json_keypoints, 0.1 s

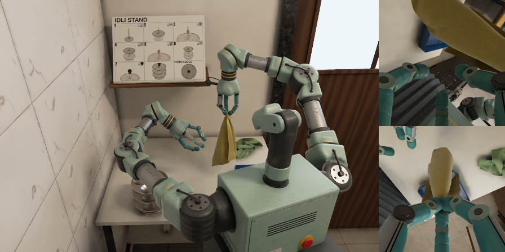R 523 -99 356, 1 0 -100, 21 -98 0, 0, tips 0 -6 147, 6 2 146, -10 6 147. L 520 21 222, -44 -69 -58, 58 -71 41, 40, tips 0 28 146, 24 -14 147, -24 -14 146. Base. Camera -492 425 959, 81 -28 -51, -34 -94 -2
{"right": {"points": [521.9, -98.2, 476.5, 520.5, -88.8, 356.4, 524.6, -108.4, 356.5], "thumb": [0.0, -6.4, 147.2], "index": [5.8, 2.5, 146.3], "middle": [-9.8, 5.7, 147.4]}, "left": {"points": [572.8, 104.0, 291.0, 537.8, 0.0, 234.0, 503.1, 42.3, 209.6], "thumb": [0.0, 28.0, 146.3], "index": [24.2, -14.1, 146.5], "middle": [-24.2, -13.9, 146.4]}, "base": [0.0, 0.0, 0.000]}

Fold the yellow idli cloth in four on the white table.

{"right": {"points": [521.8, -98.3, 476.5, 519.8, -86.3, 356.4, 525.1, -111.2, 356.5], "thumb": [0.0, 8.8, 138.3], "index": [-10.6, -6.4, 134.9], "middle": [9.5, -5.8, 135.3]}, "left": {"points": [572.8, 104.1, 291.0, 537.9, -0.1, 234.1, 503.0, 42.5, 209.5], "thumb": [0.0, 28.2, 147.1], "index": [23.7, -13.9, 146.5], "middle": [-24.4, -14.1, 146.5]}, "base": [-0.1, -0.1, 0.000]}
